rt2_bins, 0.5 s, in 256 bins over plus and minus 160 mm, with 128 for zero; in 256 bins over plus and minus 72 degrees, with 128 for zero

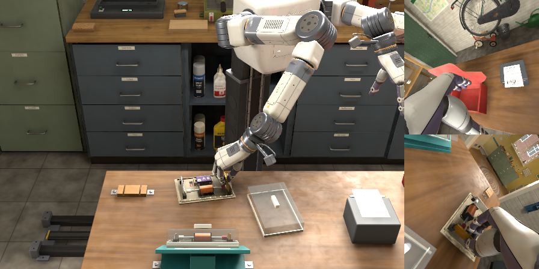R 405 -455 33, -20 4 -98, -28 -96 2, 0, tips 15 40 124, 24 54 125, 6 52 125, -10 43 56, -22 42 51. L 622 -57 302, 0 0 -100, -100 0 0, 96, tips 15 12 123, 21 -106 124, 4 -106 125, -13 -107 122, -28 -104 102. Base. Camera 1360 -1112 1009, -70 42 -57, 51 86 0

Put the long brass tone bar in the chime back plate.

0 127 128 123 127 124 128 255 126 127 128 128 128 128 128 128 128 128 128 128 128 128 128 128 128 128 128 128 128 0 128 128 128 128 128 128 128 128 128 128 128 128 128 128 128 128 128 128
